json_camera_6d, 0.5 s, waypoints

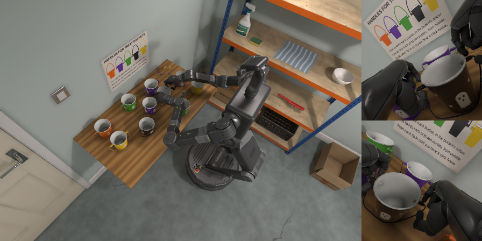R -93 -262 1633, -33 55 76, -87 -50 -2, 11, tips 18 28 106, 18 65 108, 7 43 74, -10 40 66, -21 39 60. L -159 -169 1575, -46 12 88, 71 64 28, 12, tips 17 -28 107, 17 -66 108, 7 -44 71, -10 -40 61, -22 -40 55. Base. Camera 2143, 7 -52 -85
{"right": {"position": [-0.093, -0.262, 1.633], "rotation": [-0.369, 0.670, -0.645, -0.867, -0.497, -0.020], "gripper": 0.011, "thumb": [0.018, 0.028, 0.106], "index": [0.018, 0.065, 0.108], "middle": [0.007, 0.043, 0.074], "ring": [-0.010, 0.040, 0.066], "little": [-0.021, 0.039, 0.060]}, "left": {"position": [-0.159, -0.169, 1.575], "rotation": [0.531, -0.756, 0.383, 0.712, 0.643, 0.282], "gripper": 0.012, "thumb": [0.017, -0.028, 0.107], "index": [0.017, -0.066, 0.108], "middle": [0.007, -0.044, 0.071], "ring": [-0.010, -0.040, 0.061], "little": [-0.022, -0.040, 0.055]}, "base": [0.000, 0.000, 0.000]}

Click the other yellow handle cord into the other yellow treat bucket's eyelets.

{"right": {"position": [-0.092, -0.266, 1.630], "rotation": [-0.369, 0.670, -0.645, -0.867, -0.497, -0.020], "gripper": 0.011, "thumb": [0.018, 0.028, 0.106], "index": [0.018, 0.065, 0.108], "middle": [0.007, 0.043, 0.074], "ring": [-0.010, 0.040, 0.066], "little": [-0.021, 0.039, 0.060]}, "left": {"position": [-0.160, -0.172, 1.565], "rotation": [0.531, -0.756, 0.383, 0.712, 0.643, 0.282], "gripper": 0.012, "thumb": [0.017, -0.028, 0.107], "index": [0.018, -0.066, 0.108], "middle": [0.006, -0.043, 0.074], "ring": [-0.010, -0.039, 0.066], "little": [-0.022, -0.040, 0.059]}, "base": [0.000, 0.000, 0.000]}
